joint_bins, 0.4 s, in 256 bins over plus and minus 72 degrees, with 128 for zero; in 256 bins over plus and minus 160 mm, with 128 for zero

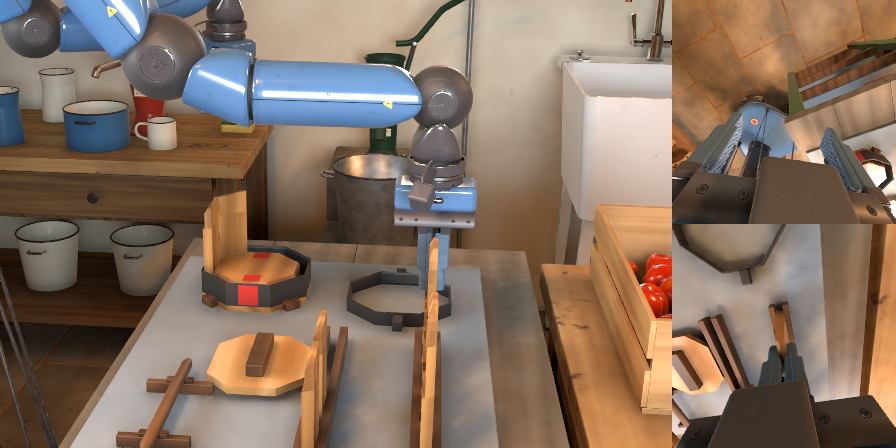R joints 30 30 59 0 -89 -86, 537 -485 128, 0 0 -100, 82 -57 0, 8. L joints -7 20 89 0 -109 27, 545 157 203, 0 0 -100, 34 -94 0, 94. Torso joints 825. Base. Camera -122 -1425 603, 46 82 -34, 88 -48 1

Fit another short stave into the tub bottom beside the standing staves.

128 126 140 128 117 128 0 128 128 128 128 128 128 255 128 128 128 128
